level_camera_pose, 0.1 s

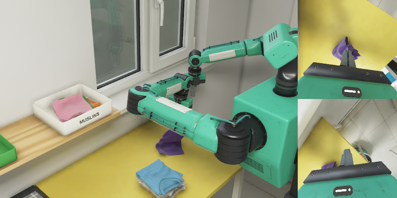R 235 951 1739, -1 100 0, 98 1 21, 0. L 147 981 1534, -2 100 0, 86 1 -50, 2. Base. Camera 1907, 0 49 87, 100 0 0
R559738685499600500598501521000 L537745633498600500586501450002 B500500500

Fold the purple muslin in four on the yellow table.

L536740635499600499590501456000
